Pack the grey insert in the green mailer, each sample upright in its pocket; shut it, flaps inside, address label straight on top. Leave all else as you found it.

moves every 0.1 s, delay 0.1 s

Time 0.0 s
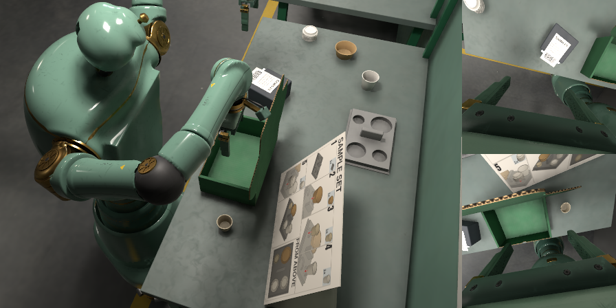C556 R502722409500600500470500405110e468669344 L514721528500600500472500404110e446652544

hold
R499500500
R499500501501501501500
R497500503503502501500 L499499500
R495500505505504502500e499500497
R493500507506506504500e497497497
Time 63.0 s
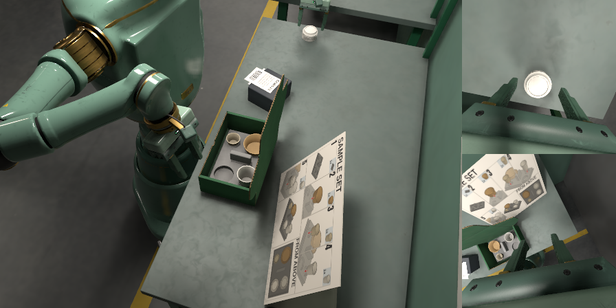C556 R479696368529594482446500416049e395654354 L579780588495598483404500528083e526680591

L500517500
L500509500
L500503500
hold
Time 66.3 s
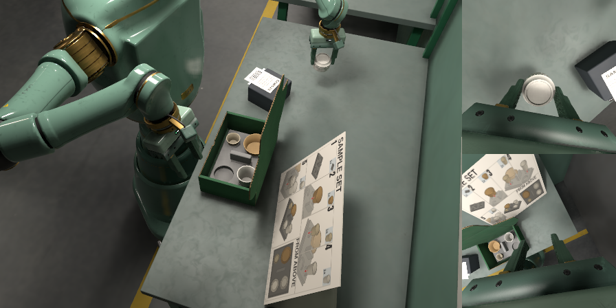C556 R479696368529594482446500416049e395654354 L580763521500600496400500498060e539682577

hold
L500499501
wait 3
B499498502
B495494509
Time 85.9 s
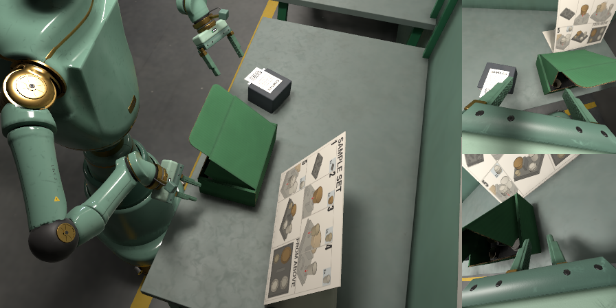C556 R475769391568573511472539412032e412696327 L498731485549575456434499425101e460665576

R499515493517498510500 L482470471514506513500
R499509496517498510500 L484476468511509511500
R498504498517498510500 L486481467508512509500
R497499501518499510500 L488485467504515507500
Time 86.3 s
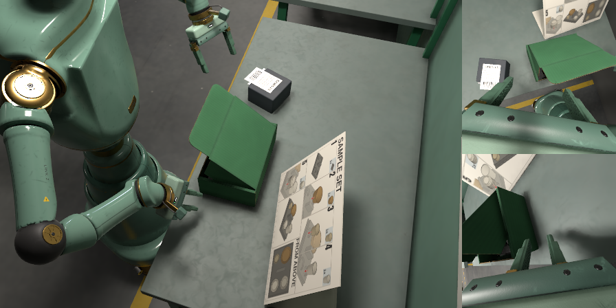C556 R475776388555576534466557425032e409690324 L490718472528590468426499433101e471643556

R496493504518499509500 L489489466502518506500
R494484507518498507500 L490492465501518505500
R493476510518498506500 L490493465501518505500
R493472511516498505500 L491495469501516505500
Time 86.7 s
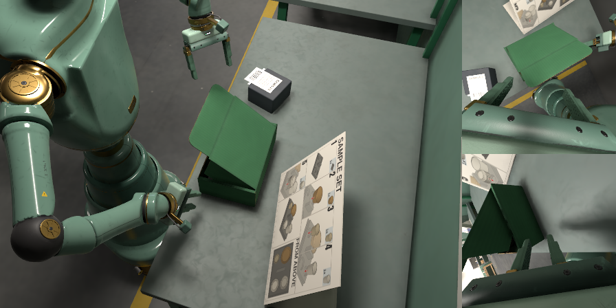C556 R474773390546572552461569439032e411684323 L486714460514593467413495450101e475641546

R493471513514499504500e506477500 L493497473501513504500
R492469515513499504500e493486497 L494498476500512503500
R489461518514498505500e485491496 L495498474500514504500
R488453521517497506500e481491495 L496499471501516505500
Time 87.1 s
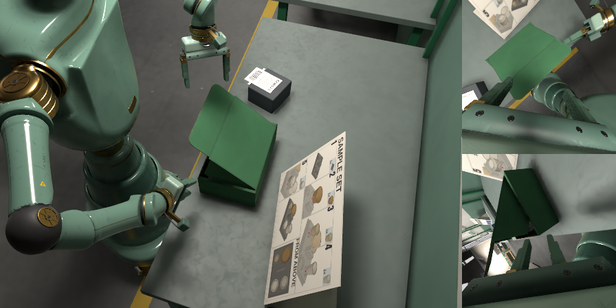C556 R470758395541560569456579457032e410673322 L483712446499594467404489472101e481644532

R490453521518497506500e483494496 L498501472501517505500
R494456518519498506500e488494497 L500501474502517505500
R498462515519499506500e491500498 L503503480505516503500
R502468511519501505500e493504498 L505504484508516502500
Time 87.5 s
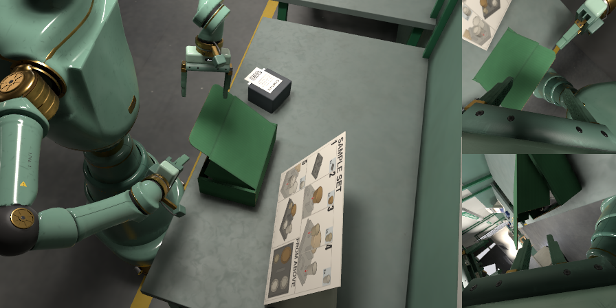C556 R467741403535546582451583474032e405670321 L482712436485595471402483494101e484648522

R506477506518504506500 L507505487510515501500
R510483503517507507500 L509506490511515500500
R514490500516508508500 L512506493511515500500
R516495497516508508500 L513507495511514501500
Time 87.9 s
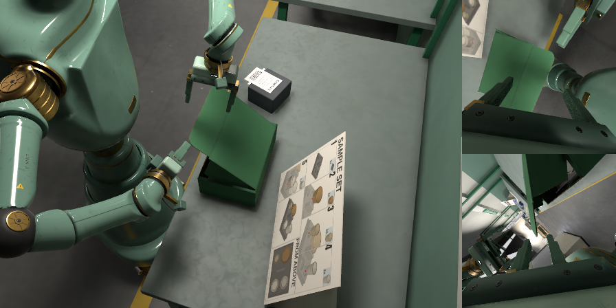C556 R469731406536527589442581499032e404673321 L485715430478597489403480514101e484651506

R515500496513507506500 L512506497509511500500
R512503495510505504500 L509505499506508500500
R507502497506503502500 L505502501503505500500
hold
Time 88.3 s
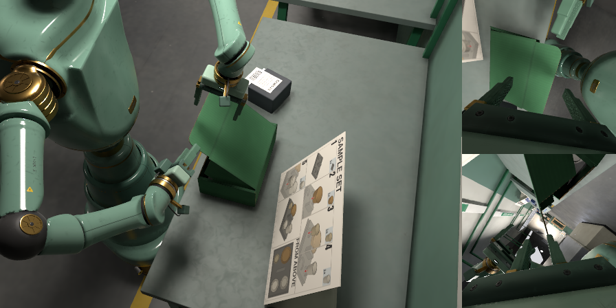C556 R476730404542513590436574520032e407677321 L491717428476597506407476528101e482654493

L500500501501500499500
hold
hold
R497505503498499497500 L498507501
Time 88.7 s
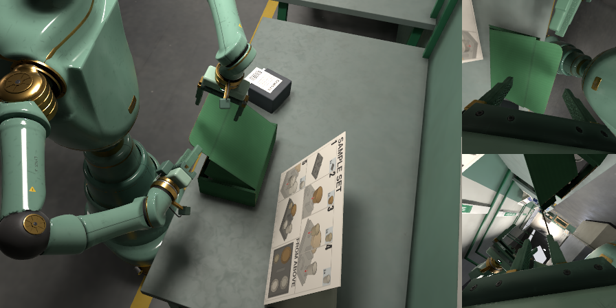C556 R476730404543511589435573522032e408678322 L491717428477597508408475529101e482655492

R495510508497498494500 L497516501499499500500
R497512515498498493500 L495525502
R501511520499499494500 L495529503500499500500
R505507520499499497500 L496525502
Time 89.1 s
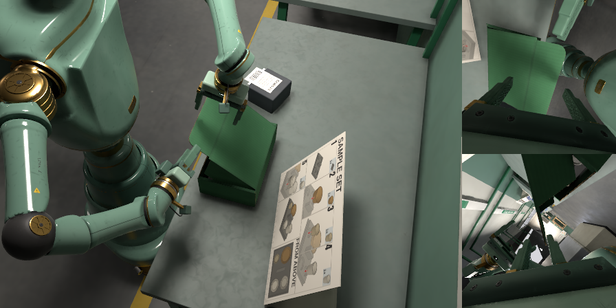C556 R475735408542510590441579519032e412682323 L490725429477597507407475529101e483660493

R506503517 L496518501500499500500
L497509501
R500500503
L500499500
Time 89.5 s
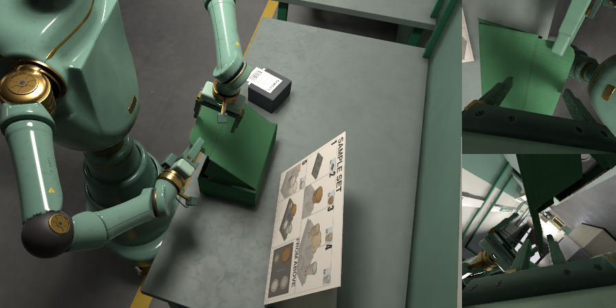C556 R477736414542510590442580518032e415684325 L489732429476597507407475527101e484663493

R500499500500500500468
R500499500
hold
hold
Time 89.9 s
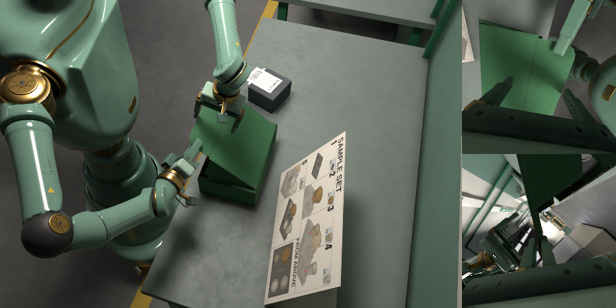C556 R477736414542510590442580518002e415684325 L489732429476597507407475527101e484663493

R499500501500500499500 L499500500
R498502501498500495500 L499504500
R497504501497500490500 L500508500
R497505501496500486500 L500510501
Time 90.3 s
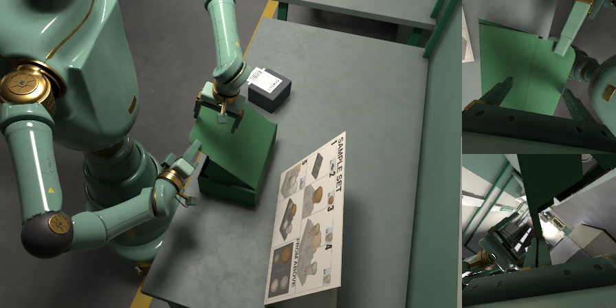C556 R477736414542510590444581517002e415684325 L489733429477597507407476527101e484663493

R497506501495500483500 L499512501
R497507501494501481500 L499512500
R497507501494501481500 L500511500
R498507500494500481500 L500511500
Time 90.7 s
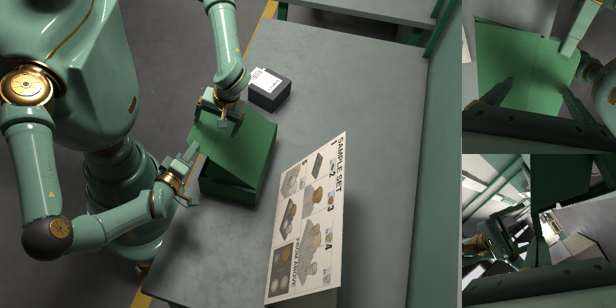C556 R476739415544506590465593511002e413689325 L489738429476597507407475527101e484667493

R498507500494500481500 L500510501
R499508500494500481500 L499510500
R499508501494500481500 L499510500
R500508500494501481500 L499510500
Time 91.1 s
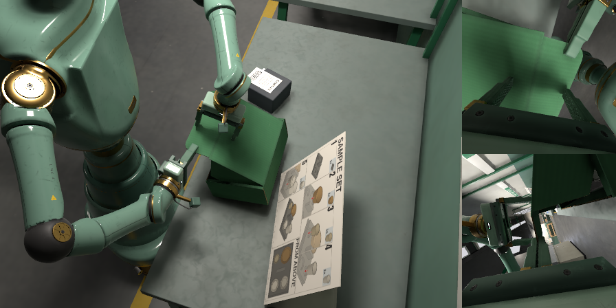C556 R475743415545502589491600502002e412694326 L489742429476597507407475527101e484670492

R500506500495501480500 L499510501
R501505500495500479500 L499509502
R502504500494500479500 L499507502
R502504499495500478500
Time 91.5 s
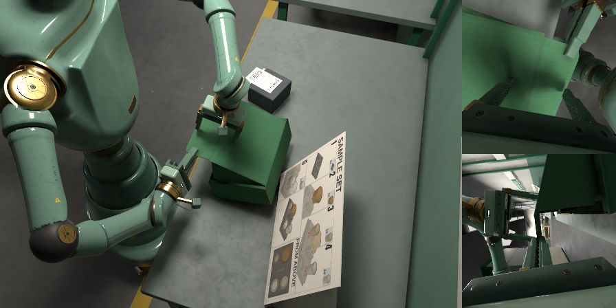C556 R475747415545498589519598493004e412700328 L489745429478597507407477528100e484672492

R503504499495500478500
R504504499495500479500
R504504499495501479500e505509506
R504505499495501479500
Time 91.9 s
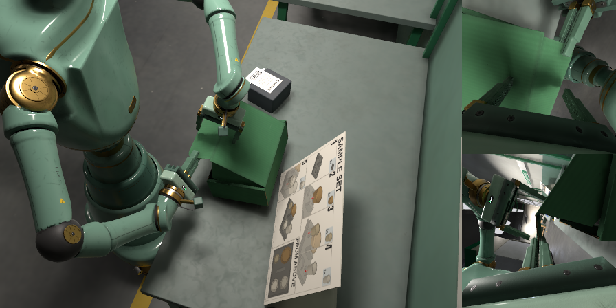C556 R476750414543494590543589486004e413703330 L489746429478597507407477528100e484672492

R504505499495500479500
R504505499495500480500
R505504499495500480500
R505504499495500480500
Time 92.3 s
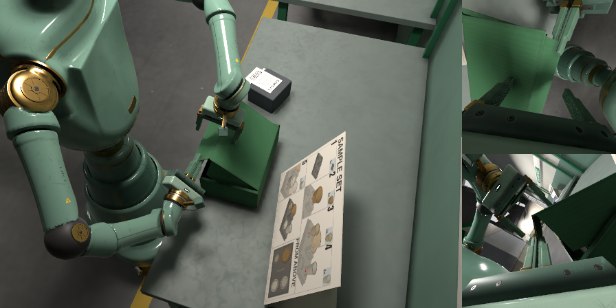C556 R479753414541488591568570478002e415708333 L489746429477597507407476528100e484672492

R506503499495500481500
R505502499496500484500
R504501499497500488500
R502500500499500493500
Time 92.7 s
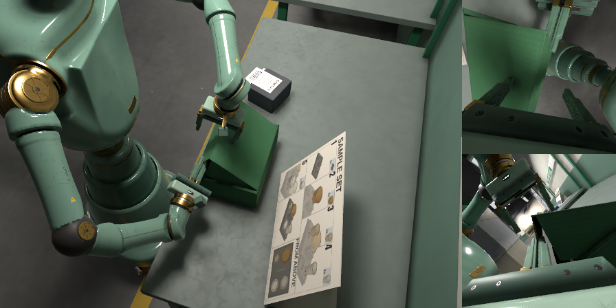C556 R481755413537486592582552475002e417711335 L489746429477597507407476528100e484672492

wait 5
R500498501
hold
hold
R498497502502500503500
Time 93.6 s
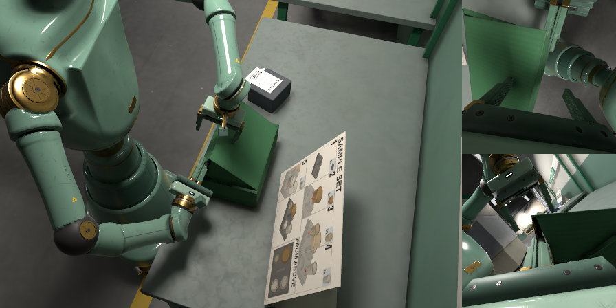C556 R481755413537485592584547474002e417711336 L489746429477597507407476528101e484672492

R496495502503500508500
R495494502505500512500 L498501500
R494494502506500514500
R494493502506499516500
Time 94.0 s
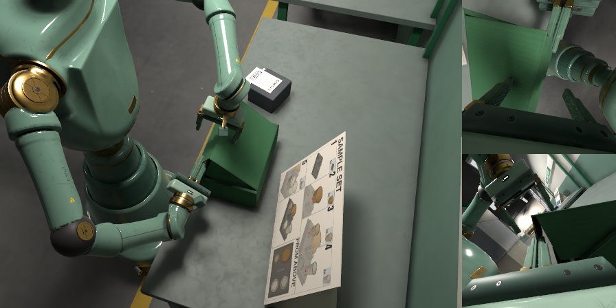C556 R480754413539487591577558475002e416710334 L489746429477597507407476527101e484672492

R494493503505499516500
R494493503505499515500
R495493502505499515500
R496493502504499513500
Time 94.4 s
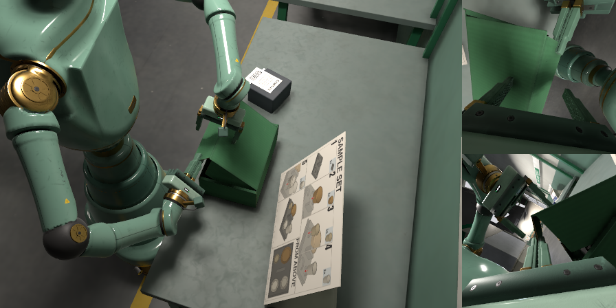C556 R478752414542489590560577481002e414707332 L489746429478597507407476527100e484672492

R497495502503499509536
R498497501
hold
R499500500
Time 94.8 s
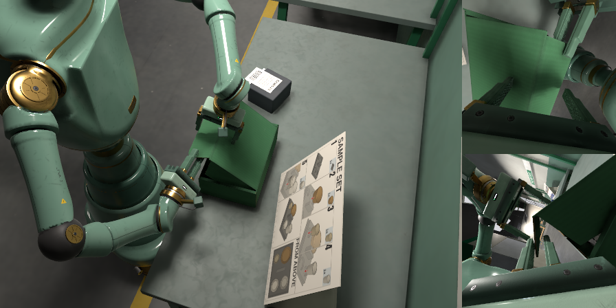C556 R477750415543492590548586485035e413704330 L489746429477597507407476527101e484672492

R498500499500500500500
R493500489501500503500
R488500479502500505500
R487499476502500505500
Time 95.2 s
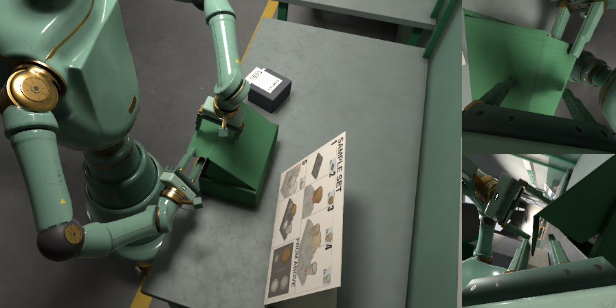C556 R476750413543492590547587485038e412703330 L489746429477597507407476527100e484673492

R488499478501500505500
R492500487
R497500496
hold
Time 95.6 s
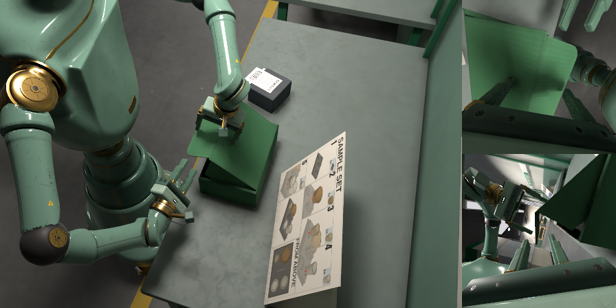C556 R471750404544493589541590487038e407699326 L489746429477597507407476527101e484673492

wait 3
R500500500
R500501500
hold
hold
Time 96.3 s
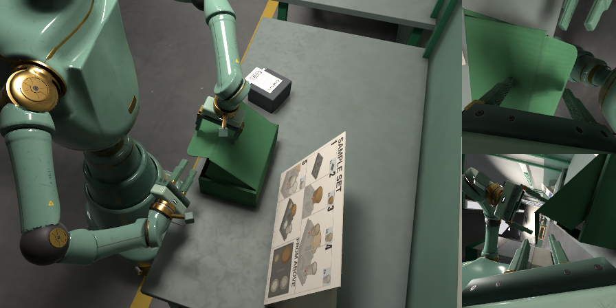C556 R471750404544493590541590487038e407700327 L489746429477597507407476527101e484673492

hold
R502498497496498500488
R506497493490496501471
R511500490486494501500
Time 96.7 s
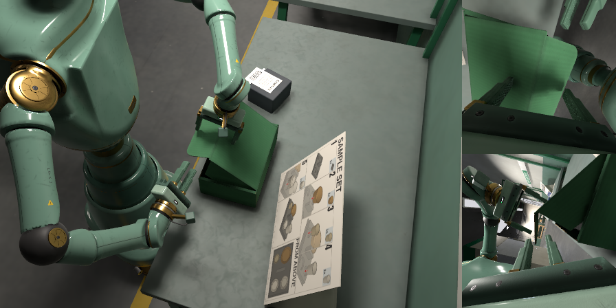C556 R472750403542497591541590484012e407699326 L489746429477597507407476527101e484673492

R514505487483493501492e512481497
R518511486482494499500e516484500
R521516485482496496500
R524522484483497493500
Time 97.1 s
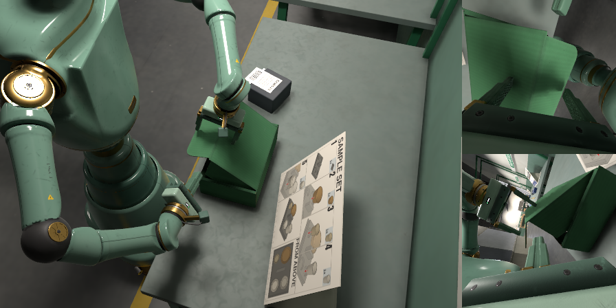C556 R478753397534519592544583466000e412691325 L489746429477597507407476527101e484673492

R527527483483498492500
R530532483483498491500
R532535483483498491500
R533533485482498490500
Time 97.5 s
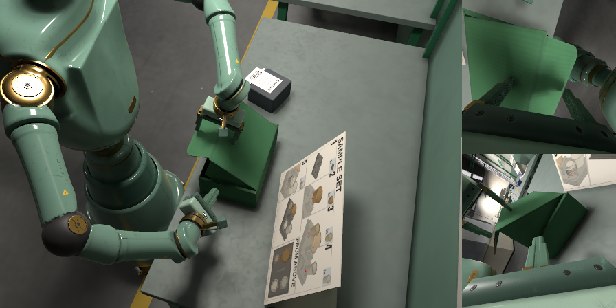C556 R490765390534537586555567450000e420693329 L489746429477597507407476527101e484672492

R534529487482499490500
R536525490483498491500
R539520493483497491500
R545510500483496491500
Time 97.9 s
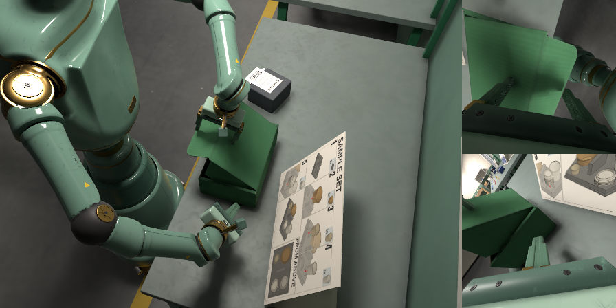C556 R506777385537552577565544438000e431698336 L489746429477597507407476527101e484672492

R549501507483496491500
R546495512483495491500
R538495515484495490500 L500500501500500499497
R526503522487497488500 L499501501498500495500
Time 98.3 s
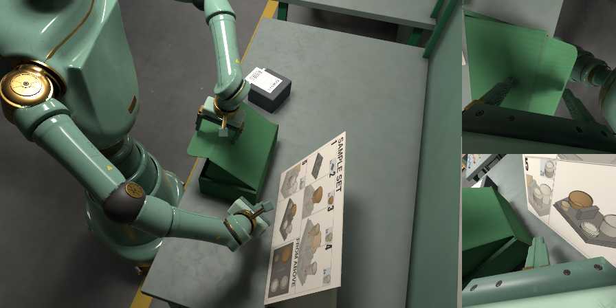C556 R525777388540564565574519436000e444698348 L489746429477597507407476528101e484672492

R513511527492498487500 L498503500497500490493
R500510523496499490500 L497505501496500486500
R491506513498500495500 L498506501495501483497
R491502506 L501510500495501483500
